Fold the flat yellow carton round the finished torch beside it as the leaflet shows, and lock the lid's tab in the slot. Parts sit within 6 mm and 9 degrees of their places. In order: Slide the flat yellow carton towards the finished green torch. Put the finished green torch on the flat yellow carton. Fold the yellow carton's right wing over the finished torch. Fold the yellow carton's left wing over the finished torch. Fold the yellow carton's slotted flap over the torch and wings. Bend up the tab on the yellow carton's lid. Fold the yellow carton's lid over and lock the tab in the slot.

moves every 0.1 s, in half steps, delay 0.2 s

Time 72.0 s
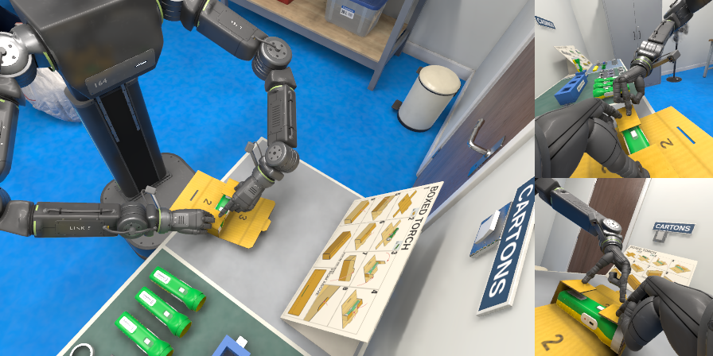C557 R477713353551579535586452482000t518537567i514543605m505537563r492533556l482533550e366664333 L490711364453586518542504591058t513508604i513412604m505463562r492466556l482467550e516657449

Ri500498499 L496504501513508494500t499500499
Ri500498499 L498502501507504495500t499499499
Ri500498499 Lt499498500
Ri500498499 L498502501
Ri500498499
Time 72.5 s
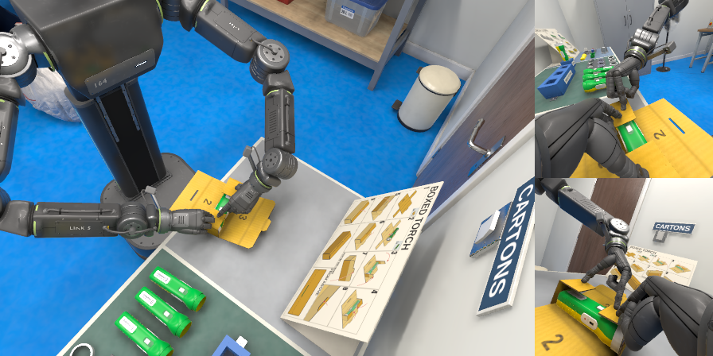C557 R477713353551579535586452482000t518537567i514543605m505537563r492533556l482533550e366664333 L490712365459586530548492588057t513508603i513412604m505463562r492466556l482467550e514655443

Ri500498499
Ri500498499
Ri500498499 Li500499500
Ri500498499
Ri500498499 Li500499500
Ri500498499 Li500499500
Ri500498499
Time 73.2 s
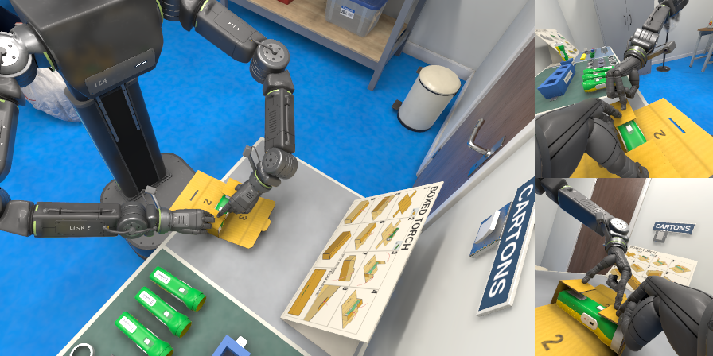C557 R477713353551579535586452482000t518537567i514543605m505537563r492533556l482533550e366664333 L490712365459586530548492588056t513506603i513411604m505463562r492466556l482467550e514655442

Ri500498499
Ri500498499
Ri500498499 Li500499500
Ri500498499
Ri500498499
Ri500498499
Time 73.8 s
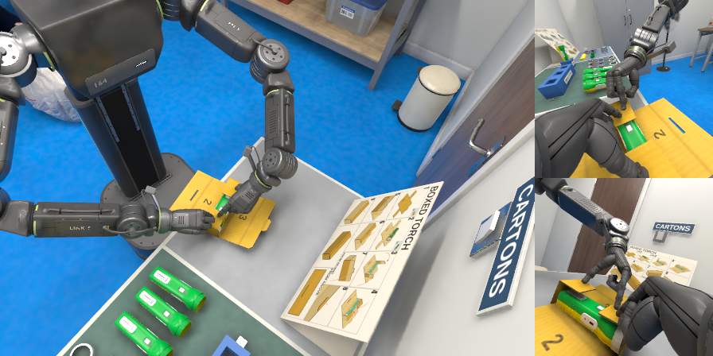C557 R477713353551579535586452482000t518537567i514543605m505537563r492533556l482533550e366664333 L490712365459586530548492588056t513506603i513411604m505463562r492466556l482467550e514655442

Ri500498499
Ri500498499
Ri500498499 Li500498499
Ri500498499
Ri500498499
Ri500498499
Ri500498499
Ri500498499 Lt500500499
Ri500498499
Ri500498499
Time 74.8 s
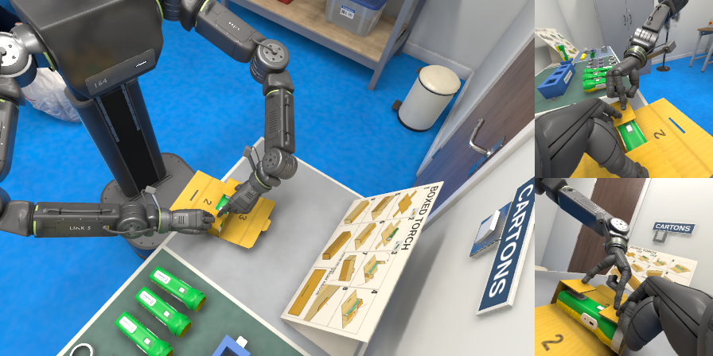C557 R477713353551579535586452482000t518537567i514543605m505537563r492533556l482533550e366664333 L490712365459586530548492587056t513506603i513412604m505463562r492466556l482467550e514655442

Ri500498499 Li499497499
Ri500498499 Lt500500501
Ri500498499
Ri500497499
hold
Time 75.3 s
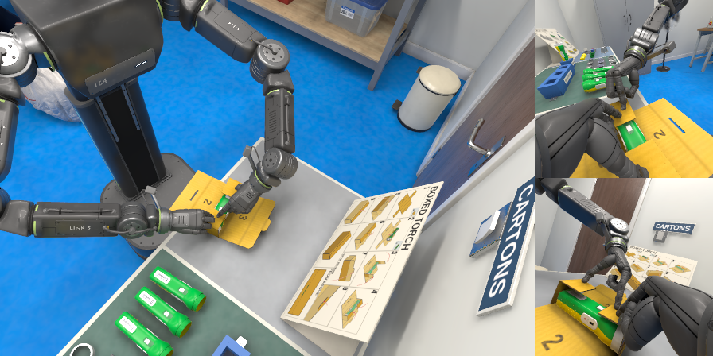C557 R477713353551579535586452482000t518537567i514543605m505537563r492533556l482533550e366664333 L490712365459586530548492587057t513507603i513411604m505463562r492466556l482467550e514655442

hold
R492498503
R486486508498500501500
R475482517489500498500
R467484526480502492500i500500499
R458492534468502489500 Li499499499
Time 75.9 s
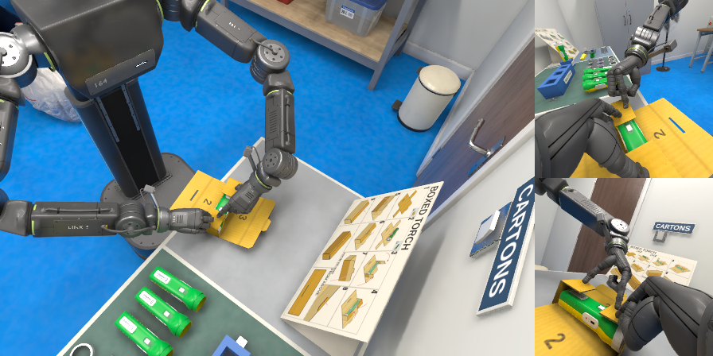C557 R476712354551579534586452483000t518537567i515539604m505537563r492533556l482533550e364665333 L490712365459586530548492587057t514507603i513410604m505463562r492466556l482467550e514655443

R451500534464504486500
R450506537461504486500i500501500
R449508536458504485500 Lt499499500i499499500
R449508538458504485500i500501500
R449508538458504485500i499503501
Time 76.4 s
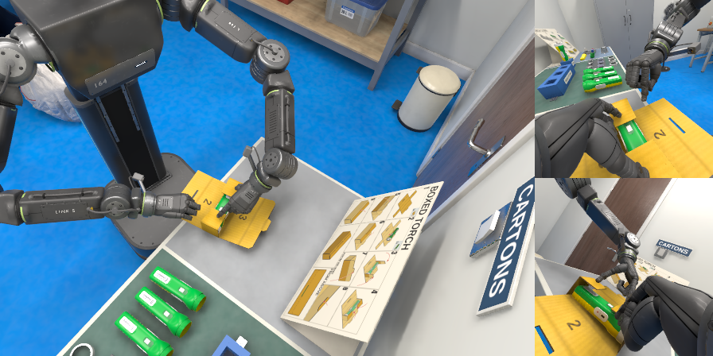C557 R466712360558580511581442495000t518537568i515537604m505537563r492533556l482533550e349679346 L490712365459586530548492587057t513507603i513410603m505463562r492466556l482467550e514655443

R449512538460504484500 Li499500500
R449516538460502481500
R448526541465500478500
R445534543469500473500
R442546546474498470500
